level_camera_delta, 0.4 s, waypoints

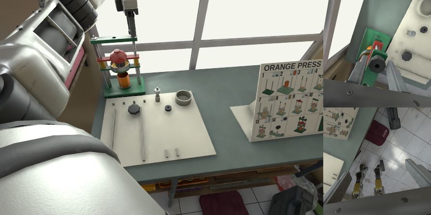R 466 135 131, 0 100 0, 75 0 -66, 110. L -121 247 645, 0 100 1, 31 1 -95, 39. Base. Head 41 48. Camera 542, 0 74 67, 100 0 0

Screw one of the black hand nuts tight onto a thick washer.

R500500500 L500500500500438500480 B500500500
